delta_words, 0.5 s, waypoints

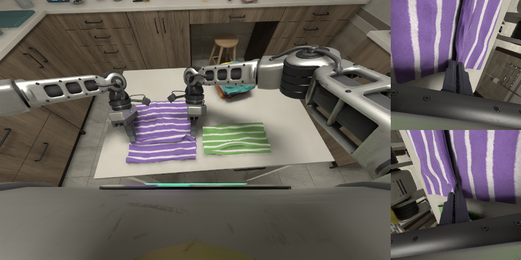R -9 466 235, -4 80 -60, -5 60 80, 2. L -244 467 212, 10 80 -59, 4 -60 -80, 3. Base. Head 0 62. Camera 1332, 0 88 47, 100 0 0

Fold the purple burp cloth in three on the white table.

R up 6 near 7 tipaway 0 open 20 L up 6 near 6 tipnear 1 open 19 B500500500
